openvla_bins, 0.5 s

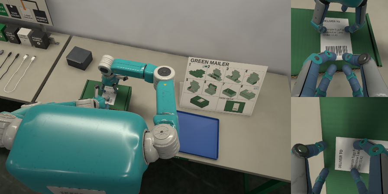R -194 -57 1290, -5 46 89, -78 54 -31, 67, tips 0 -40 123, 41 0 123, 0 41 123, -40 0 123. L -212 27 1213, 25 -8 96, 76 -61 -25, 20, tips 0 16 123, 17 0 123, 0 -17 123, -16 0 123. Base. Camera 1983, 6 -57 -82

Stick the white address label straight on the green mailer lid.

126 141 100 128 128 128 133 128 128 128 129 128 127 128 129 128 128 128 128 68 104 129 162 122 118 40 128 128 128 128 128 128 128 128 128 128 128 128 128 128 128
